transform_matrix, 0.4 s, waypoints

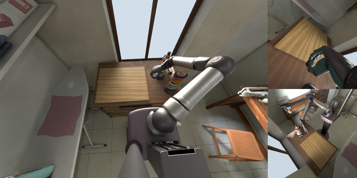R 521 -99 970, 1 0 -100, 12 99 0, 21, tips 15 27 124, 25 63 126, 7 63 125, -10 42 56, -22 41 51. Base. Camera 6 147 1713, 46 -3 -89, -7 -100 0
matrix: -0.993 0.122 0.005 0.521 0.122 0.993 0.000 -0.099 -0.005 0.000 -1.000 0.970; gripper: 0.021; thumb: 0.015 0.027 0.124; index: 0.025 0.063 0.126; middle: 0.007 0.063 0.125; ring: -0.010 0.042 0.056; little: -0.022 0.041 0.051
base: 0.000 0.000 0.000

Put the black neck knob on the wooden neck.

matrix: -0.978 -0.210 0.003 0.496 -0.210 0.978 0.003 -0.169 -0.004 0.002 -1.000 1.060; gripper: 0.006; thumb: 0.017 0.044 0.119; index: 0.023 0.053 0.123; middle: 0.006 0.055 0.122; ring: -0.011 0.042 0.056; little: -0.021 0.041 0.051
